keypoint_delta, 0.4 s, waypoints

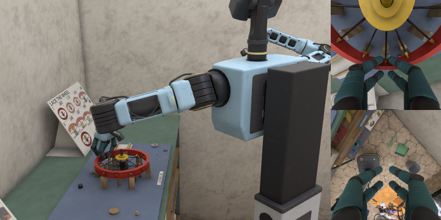R 402 350 1558, 0 100 0, 80 0 59, 13, tips 19 -14 131, 19 15 131, -19 15 131, -19 -14 131. L -268 594 1315, -19 97 13, -57 0 -82, 9, tips 18 13 131, 19 -13 131, -19 -12 131, -19 13 131. Base. Camera 683, -1 30 95, 100 2 0

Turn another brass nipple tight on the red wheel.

R500500500t500501500i500500500m500499500 L500500500504500506496500495t500498500i500503499m500502500r500496499 B500500500
